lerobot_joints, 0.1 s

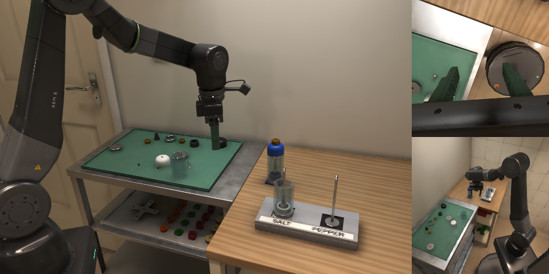R joints -31 34 81 0 66 42, 526 206 182, 0 -1 -100, -18 -98 1, 64. Torso joints 475. Base. Camera 364 -651 603, 14 89 -43, 98 -19 -7
{"j1.pos": -31.3, "j2.pos": 33.7, "j3.pos": 80.8, "j4.pos": -0.3, "j5.pos": 65.6, "j6.pos": 42.0, "grip.pos": 58, "t1.pos": 474.8, "forward.pos": 0.0, "left.pos": 0.0, "turn_left.pos": 0.0}

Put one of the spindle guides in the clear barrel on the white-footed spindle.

{"j1.pos": -37.3, "j2.pos": 33.0, "j3.pos": 82.9, "j4.pos": -0.3, "j5.pos": 64.3, "j6.pos": 49.5, "grip.pos": 58, "t1.pos": 474.8, "forward.pos": -0.2, "left.pos": 0.0, "turn_left.pos": 0.0}
